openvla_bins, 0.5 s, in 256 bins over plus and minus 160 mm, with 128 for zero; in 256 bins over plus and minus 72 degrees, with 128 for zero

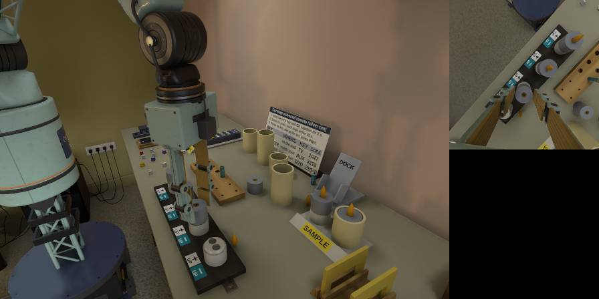R -64 121 562, 6 90 42, 50 -40 77, 54. Base. Camera 430, -6 -91 -42

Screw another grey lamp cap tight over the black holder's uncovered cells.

128 128 127 125 87 109 79 128 128 128
